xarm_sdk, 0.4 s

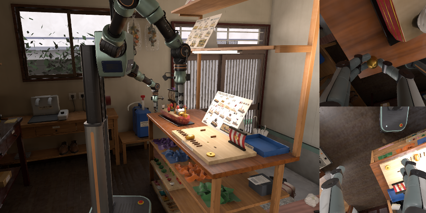R 410 -360 363, 0 0 -100, 0 100 0, 126, tips 0 -75 146, 12 74 147, -12 74 147. L 250 700 45, 0 -1 -100, -8 -100 1, 16, tips 0 19 145, 12 -13 146, -12 -16 147. Base. Camera 335 -1398 593, -2 97 -24, 100 2 -1
right.set_servo_cartesian([409.9, -360.3, 363.1, -180.0, -0.1, -180.0])
right.set_gripper_position(850)
right.move_thumb(0.0, -74.9, 145.6)
right.move_index(11.5, 73.6, 146.7)
right.move_middle(-11.5, 73.6, 146.7)
left.set_servo_cartesian([250.5, 700.0, 45.5, 179.3, -0.3, -4.4])
left.set_gripper_position(106)
left.move_thumb(0.0, 18.6, 144.9)
left.move_index(11.5, -12.6, 146.4)
left.move_middle(-11.5, -16.0, 146.6)
base.move(0.0, 0.0, 0.0)

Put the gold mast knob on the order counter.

right.set_servo_cartesian([411.2, -360.5, 362.6, -180.0, -0.2, -180.0])
left.set_servo_cartesian([250.5, 700.9, 19.3, 180.1, -0.4, -5.4])
left.set_gripper_position(9)
left.move_thumb(0.0, 7.8, 140.7)
left.move_index(11.5, -4.9, 143.1)
left.move_middle(-11.5, -5.6, 143.3)
base.move(0.0, 0.2, 0.0)
